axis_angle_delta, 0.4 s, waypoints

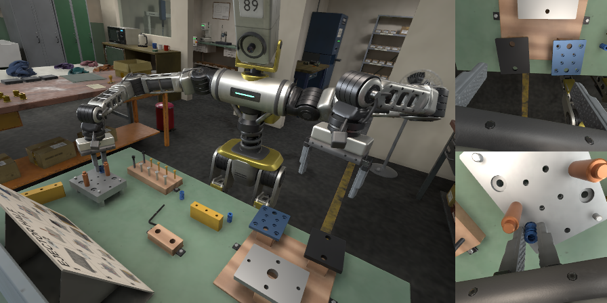R 436 -402 80, 0 0 -100, 93 -36 0, 16. L 365 340 293, 0 0 -100, -26 -97 0, 110. Base. Camera 886 335 590, -79 -39 -47, -48 87 9

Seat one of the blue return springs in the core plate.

right position: 0.0 0.0 -0.1; gripper: 3.1
left position: 0.0 0.0 0.0
base: 0.0 0.0 0.0
